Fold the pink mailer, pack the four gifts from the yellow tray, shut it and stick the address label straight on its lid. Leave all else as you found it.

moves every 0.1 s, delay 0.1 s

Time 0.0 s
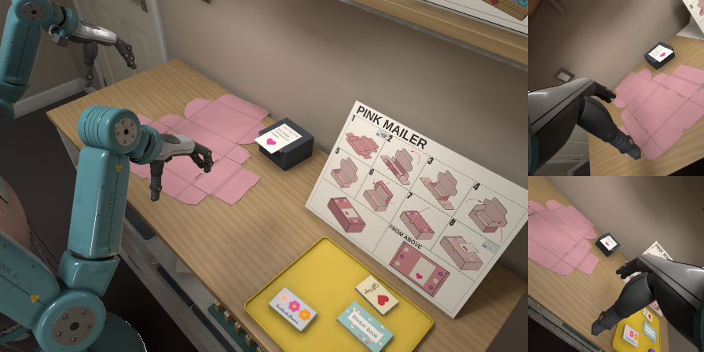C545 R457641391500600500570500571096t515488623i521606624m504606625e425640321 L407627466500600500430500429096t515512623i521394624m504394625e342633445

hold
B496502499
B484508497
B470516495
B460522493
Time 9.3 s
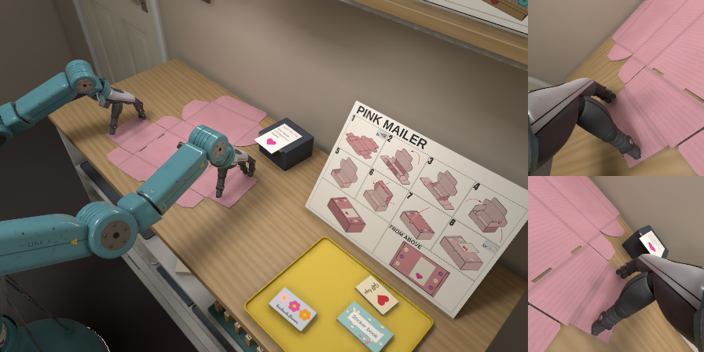C545 R476696440495600492561510579096t515488623i521606624m504607625e423651368 L390696505494600492440490421096t515512623i521394624m504393626e315667464

R474501475499504501500 L483501484499504500500
R474501475499504501500m500498500 L482501484500504500500
R474501475499503501500 L483501484500504501500
R474501475499503501500 L483500484499504501500
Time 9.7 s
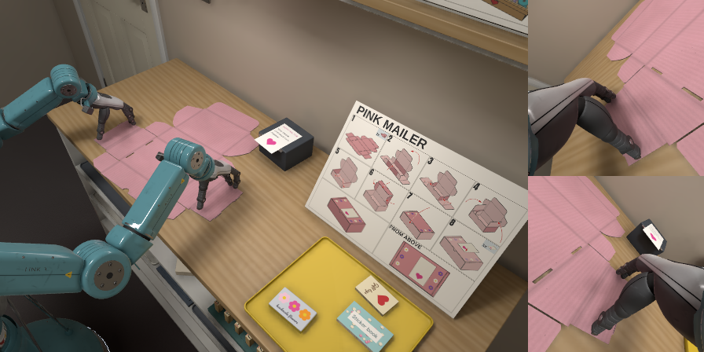C545 R465696430494600493565510575096t515488623i521606624m504607625e420666356 L382696499493600493435490425096t515512623i521394624m504393625e306672463

R474501475500504501500 L483500484499504500500
R474501475500504501500m500499501 L482501484499504500500
R475501474499504500500 L483501484499504501500m500502501
R475501475499503500500 L483500484500504501500
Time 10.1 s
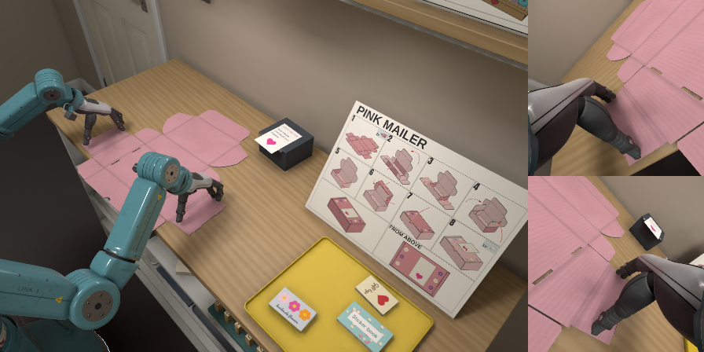C545 R454696419494600493569509572096t515488623i521606624m504607625e415674345 L375696492493599493431490429096t515512623i521394624m504393625e299676461

R475501476499503501500 L485501486500503501500
R476501477499503501500 L487501488499502500500
R480501480499502501500m500498500 L489501490m501501500e488501500
R486500486 L492499492
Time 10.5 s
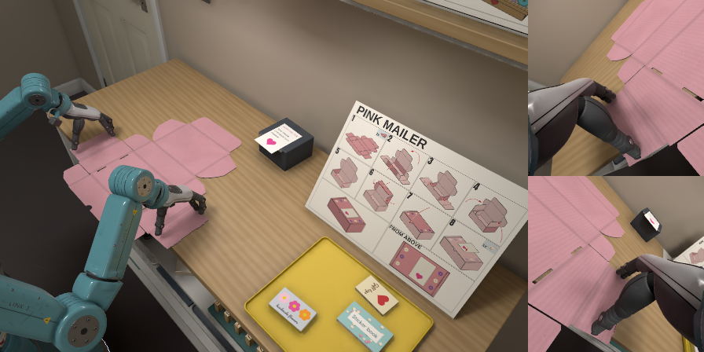C545 R444696409494600493572509569096t515488623i521606624m504607625e410680336 L369696486493600493428490432096t515512623i521394624m504394626e292678459

R494489495499501502500 L498489497500500501500
R502476502500502503500 L503477501500501501500
R509472507502505509500m501500500 L508476496502507500500m499499500
R512478507504509517500m500501500 L510483488504513499500
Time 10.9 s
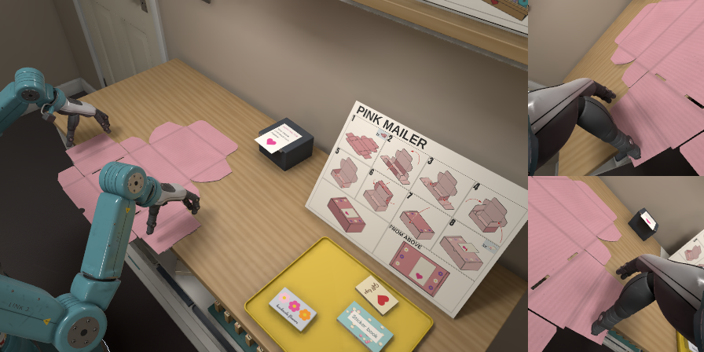C545 R442690407490599494574512567096t515488623i521606624m504605625e410680335 L368690485492599494426490433096t515512623i521394624m505395626e292677461

R513485507506511522500 L512491479507520498500
R512490507506512524500e510489518 L513496472509524497500
R511492507506513525500e516486507 L513499468510526497500
R512492505506513524500e520484497 L513499468510527497500
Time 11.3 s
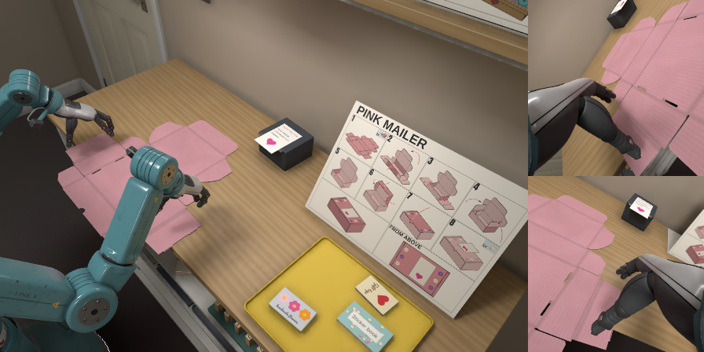C545 R446683411458590506577532556096t515488623i521606624m504606625e414675345 L374686475495600508409499458096t515512623i521394624m504394626e293676462

R512492505506513524500e520484492 L513499468509528497500
R511493505507513524500e519484491 L512500468509528497500
R511493506507513524500e517486489 L512500469509527497500
R511494505506514524500e515487489 L512499469510527497500
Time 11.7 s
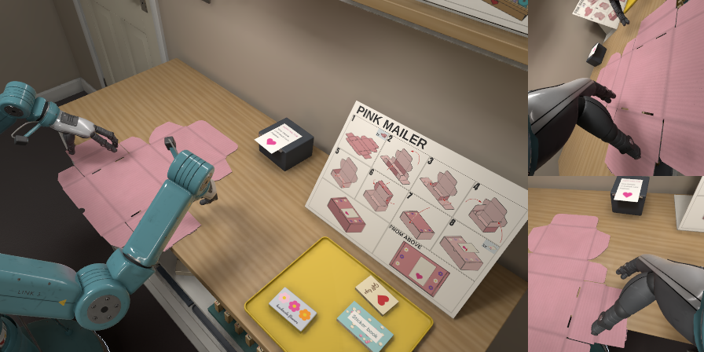C545 R450679414431568524570555546096t515488623i521606624m504606625e423668343 L379686462506597522400506498096t515512623i521394624m504394626e291675462

R510494505506514524500e511490492 L513499469510528497500
R510494505507513524500 L513499469509528497500
R509494505507513524500 L512500469509527497500
R508495506506513524500 L512500470509526497500
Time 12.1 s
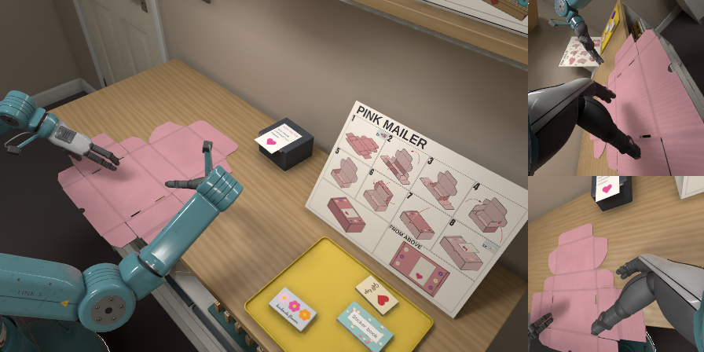C545 R453676416419542542557572539096t515488623i521606624m504606625e427664340 L385685451519593531406508535096t515512623i521394624m504394626e293674464

R508495506506513524500 L511500473508524498500
R508495506506513524500 L509499477507521498500
R507495505505512521500 L506499483505515498500
R505496504504509518500 L504500489503510499500
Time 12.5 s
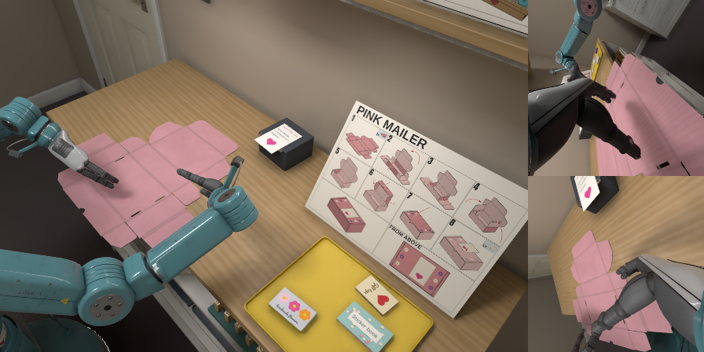C545 R457671420421503562533587538096t515488623i521606624m504606625e426664344 L390685438535588533427504568096t515512623i521394624m504394626e297672465

R503497503503506513500
R502498502502504508500 L501500499500502500500
R501499501501503503500
R500500501
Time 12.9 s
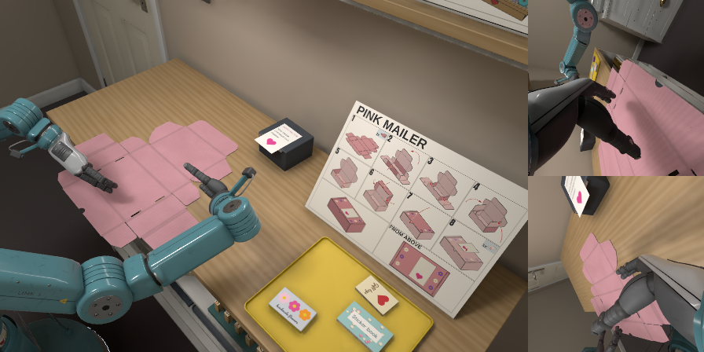C545 R459670421428488568521590539096t515488623i521606624m504606625e425665345 L391685436538587532432503573096t515512623i521394624m504394626e299672466

R500501500500500500500
R500501500
hold
L500502500
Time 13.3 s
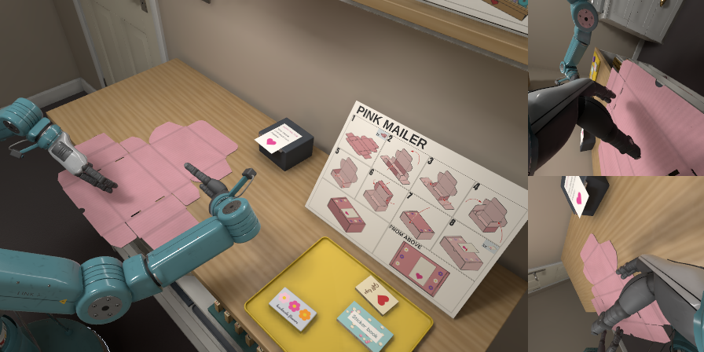C545 R459670421428487568521590539096t515488623i521606624m504606625e424666345 L391685436538587532432503573096t515512623i521394624m504394626e299671466

R499508502 L500511499
R499516504 L501521499500499500500
R498521505 L501525499
R499519505 L500524499
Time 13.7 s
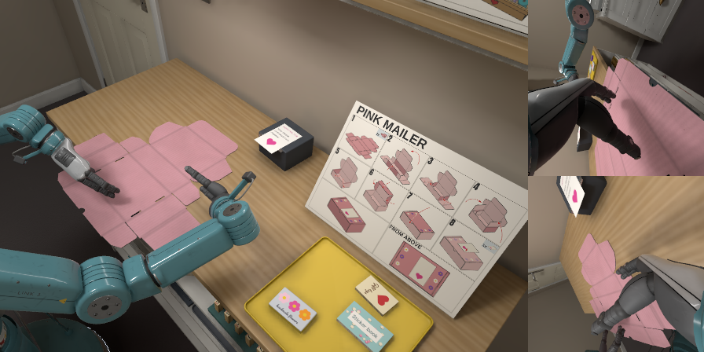C545 R459674422428487568521590539096t515488623i521606624m504606625e424666345 L391691436537587532431503572096t515512623i521394624m504394626e297673465

R499512503 L500519499
R500504501 L500514499
R500501500 L500512499
L499512500
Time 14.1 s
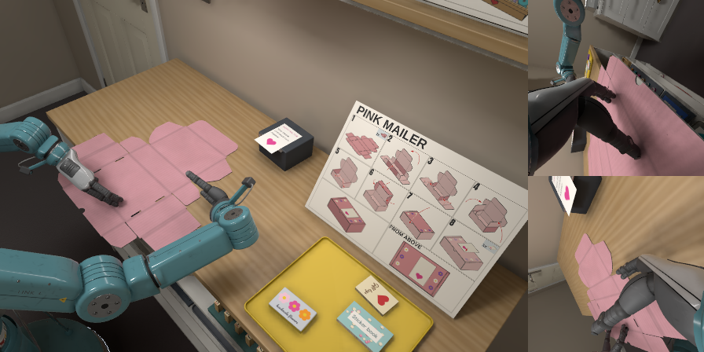C545 R458678423428487568521590539096t515488623i521606624m504606625e423667346 L392698435538587532431503572096t515512623i521394624m504394626e294675462

L499509500
R499500501 L500504500
R493500506 Lt502500500
R486501514
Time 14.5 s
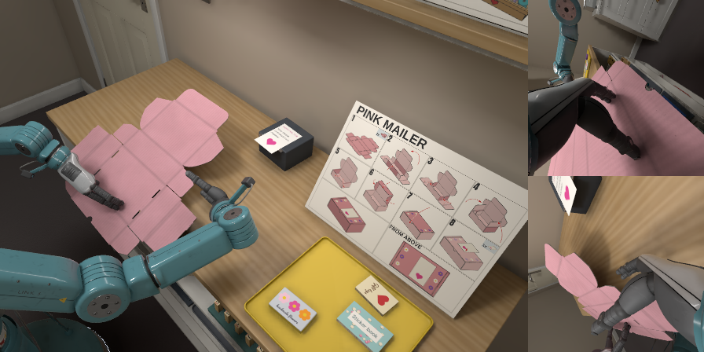C545 R458678424428488568521590539096t515488623i521606624m504606625e423667346 L391701435538587532431503572096t514513623i521394624m504394626e293676462

R480502519
R478501521 Lm501500500
R477501521 Lt502499501
R477501521e490507505
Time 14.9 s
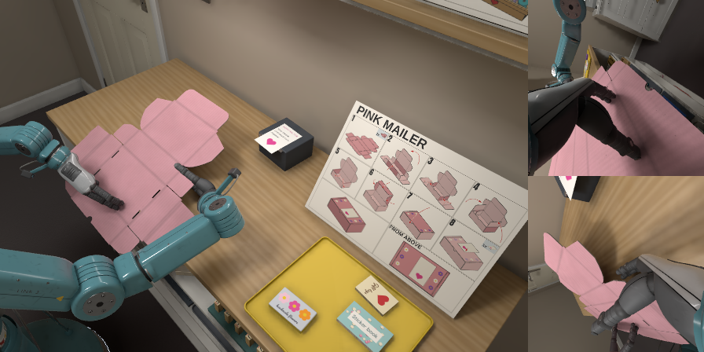C545 R449679432428488568521590539096t515488623i521606624m504606625e418670349 L391701435538587532431503572096t515513623i521394624m504394625e293676462

R480502519e494505501
R484501516e495503501 L500500500m501500499
R490501509 L502492500501500499500
R496500503 L505483500502500498500
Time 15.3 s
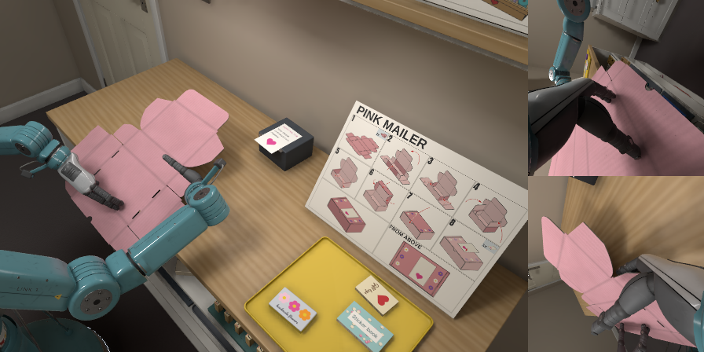C545 R441679439428487568521590539096t515488623i521606624m504606625e415673350 L391700435537587532431503572096t516512623i521394624m505394625e293676462

L510480502504500496500t500499500m499500500
L516481506506500493500t499500500m499500501
L524486510509499490500
L530491513511499487500t499501500
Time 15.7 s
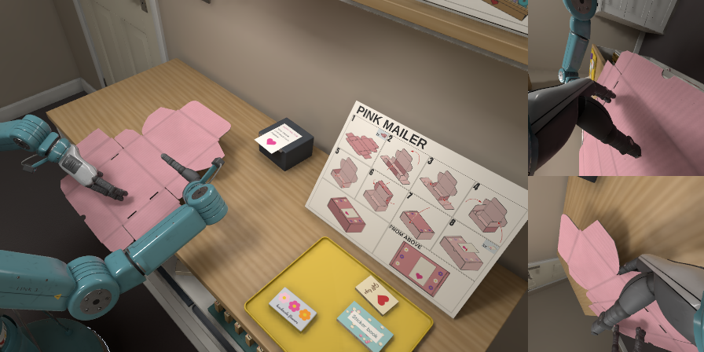C545 R441679440428487568521590539096t515488623i521606624m504606625e414673350 L397692437544581539431503572096t516512623i521394624m504394625e297675462

L529499512511500488500
L526505509511500490500
L520514504509500493500
L515520500507500496500
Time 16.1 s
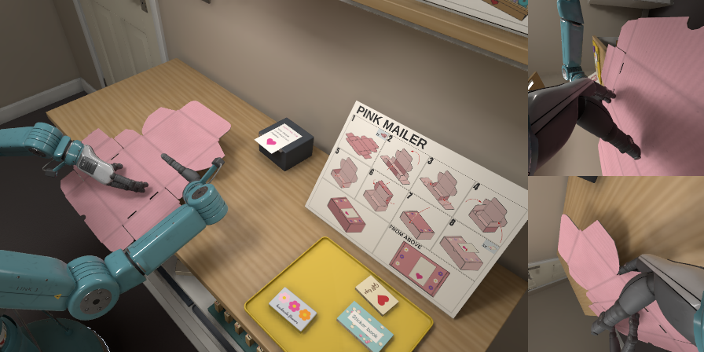C545 R441679440428487568521590539096t515488623i521606624m504606625e414673350 L409692442555566551431502572096t515512623i521394624m504394625e302676460

L508520499504500498500
L502519500
R500495502501499499500i500497501 L500516501
R499490502503499497500i500496502e502500496
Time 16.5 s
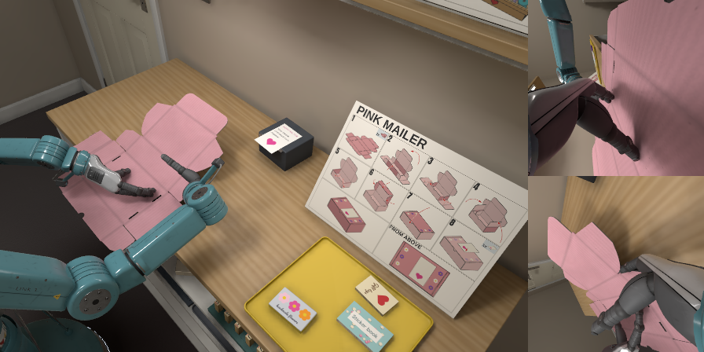C545 R441680439428488568521590539096t515488623i521609623m504608625e414673350 L412697442559561553432503573096t513513622i517394624m504394626e302678456

R494488497508500493500i501495502e498507485 Lt504499501
R487489490511500489500i502494502m501496501 Lt505498501
R482490484514500486500 Lt506498501i507499500
R479493482515500485500i502495502m501495501 Li508499500
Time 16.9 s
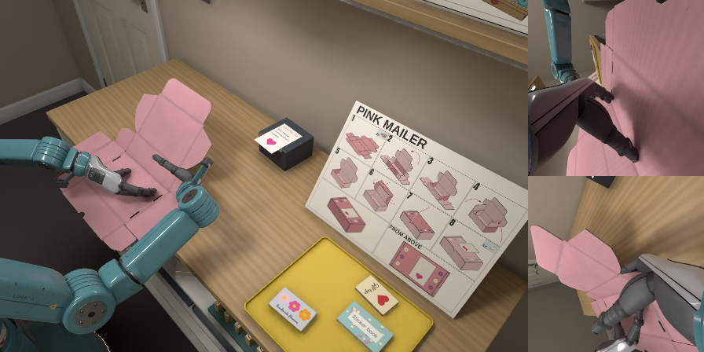C545 R437675437426489567532582548096t515488623i520607624m504610625e413676345 L413697442559561554431503573096t512514622i515395624m503394626e302678456

R478498480515499485500i502496502m500493501 L499510501t507497502i509499501
R478501480515499485500 Lt507497502
R478506480515499486500m500492501 Li509501501
R479510481514499486500m500492501 Lt505498501i509502501
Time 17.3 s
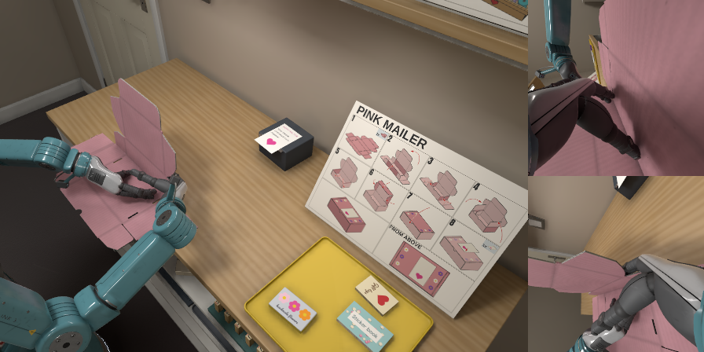C545 R428675428424492565549560564096t515488623i522603625m504610624e402684334 L413698442559561553431503573096t515512623i520393624m504394626e302678456

R480515482513499486500i499502499m500491501
R482517484512499488500i499503499m499491502e475508480
R486516487509499491500e484504482 Li507503501
R490513491506499494500e490502486
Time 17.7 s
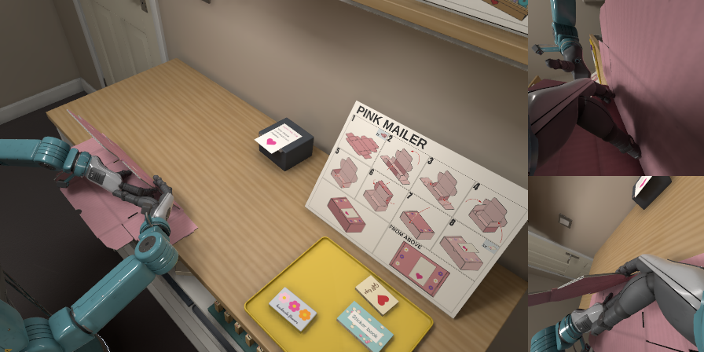C545 R420680421423495563558535573096t515488623i522605624m505607625e391689326 L413698442559561553431503573096t516512623i521393624m504394626e302678456

R495509495503499497500e495501492
Lt503498501
R499504500m498496501 Li507504502
R499504500499500501500 Lt502498501
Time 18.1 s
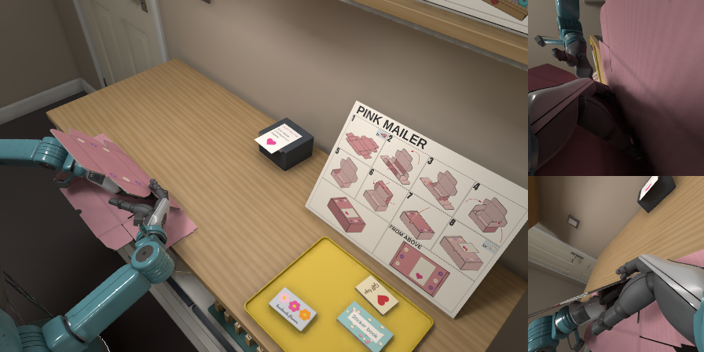C545 R419682419422496563560528575096t515488623i522605624m505604626e388689323 L413698442559561553431503573096t516512623i522393624m504394626e302678456

Rm498497500
R500503501
R507497506496499504500m498498500 Li506504501m499499499
R516490513493500507500m499499500
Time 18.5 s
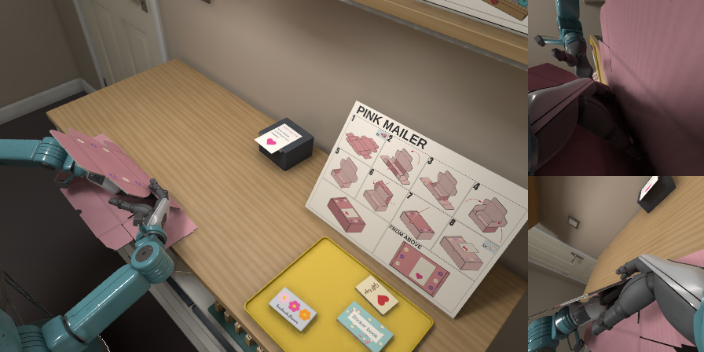C545 R419681419423496563560529575096t515488623i522605624m504603626e388689323 L413698442559561553431503573096t516512623i522394624m505394626e302678456

R524487518491500509500m499500500
R530488520489501511500m499501500
R532492518488501512500m500501500 Lt502498501m500500501
R532497513489500512500m500501500
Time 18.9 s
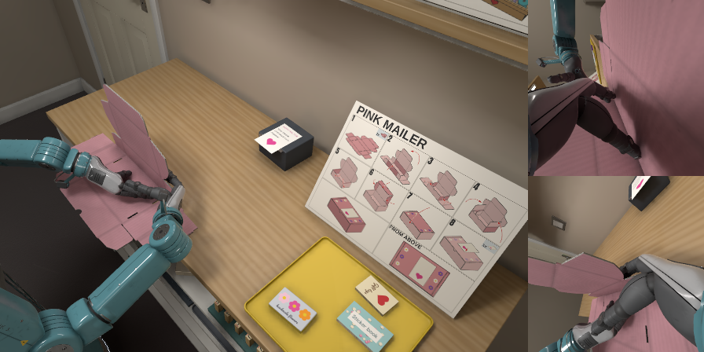C545 R430676427423494564554547570096t515488623i522605624m503604626e399685329 L413698442559561553431503573096t516512623i521395624m504393625e302678456

R530499500491500509500m501501500 Li506502501
R529498486493501506500m501502500 Lt502498501
R529497475495501505500
R528498469496500504500 L498508501
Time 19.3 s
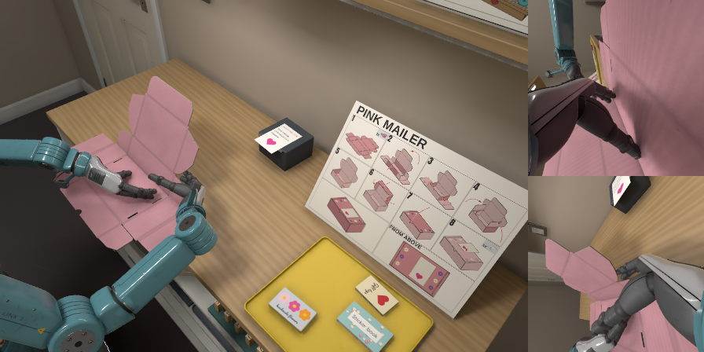C545 R442675425424492565547561563096t515488623i522606624m504606626e411679333 L413698442559561553431504573096t516512623i522394624m504393626e302678456

R516500469 L498500501498500505500t501499500
R498501471500500500500 L496490500494500507500
R479503469502500498500 L493487504491500510500i504503501
R465505463504500496500 L491489510488501513500t499501500i499500500
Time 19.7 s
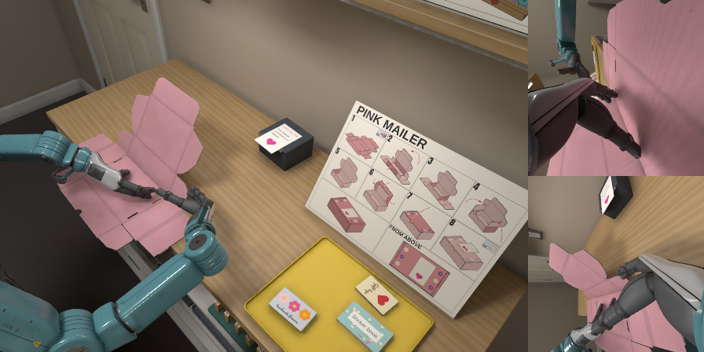C545 R446675412425491565546564562096t515488623i522606624m504606626e413678325 L412696442555568549431504572096t517511623i527397625m504393626e303677458

R458509459507500493500 L489494516485501517500i495498499
R455513458509499491500 L487497520483501520500i495497499e509479520
R455517457510499490500e443511468 L487497520483501520500e510481516
R457519458511499489500 L488498519484501519500
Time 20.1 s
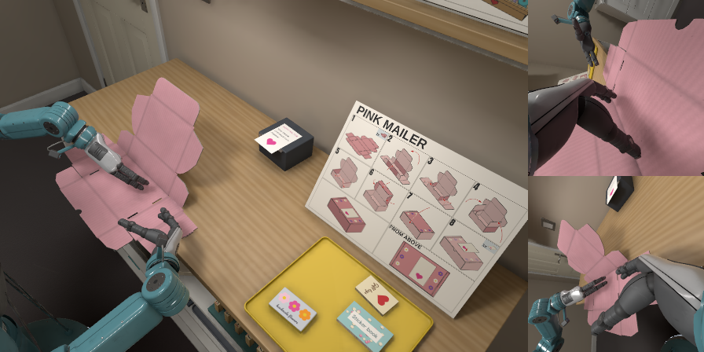C545 R428679394424493565553552567096t515488623i522605624m504606626e395684308 L406694448536588531431502573096t516512623i522395624m504393626e306669466

R460521463510502488500 L492503514487500516500
R464524470508506489500 L497509508491500512500
R468530480504513490500e439491483 L499514503494500509500
R471535490501519490500e441483480 L500515501497500506500
